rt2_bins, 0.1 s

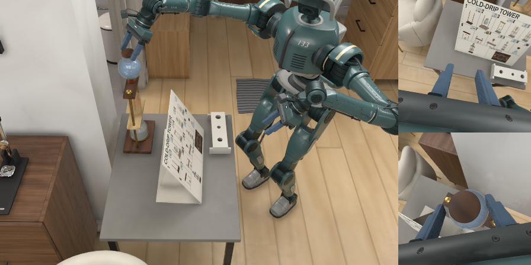R 703 -313 503, 59 -2 -81, -3 -100 0, 70. L 477 249 424, 53 -37 -77, -57 -82 0, 39. Base. Camera 1264 866 1450, -41 -53 -74, -80 60 2

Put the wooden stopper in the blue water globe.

0 126 128 131 128 128 128 92 128 128 128 128 128 128 165 128 128 128
